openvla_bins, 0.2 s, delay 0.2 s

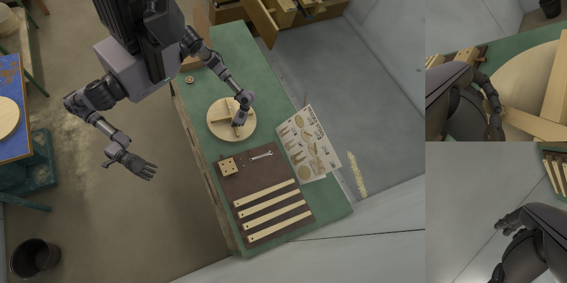R -310 116 1061, 53 -6 -84, 65 67 36, 96, tips 15 -12 123, 26 105 124, 5 106 125, -16 106 122, -40 102 103. L 157 -118 1680, -4 40 92, 44 -82 37, 0, tips 15 -37 107, 22 -56 109, 5 -45 63, -12 -42 56, -28 -40 51. Base. Camera 2409, 5 -40 -92

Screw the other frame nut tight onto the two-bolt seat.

128 128 128 128 128 128 255 128 128 128 128 128 128 128 128 128 128 128 128 128 128 128 127 128 128 123 163 211 0 128 128 128 128 128 128 128 128 128 128 128 128 128 128 128 128 128 128
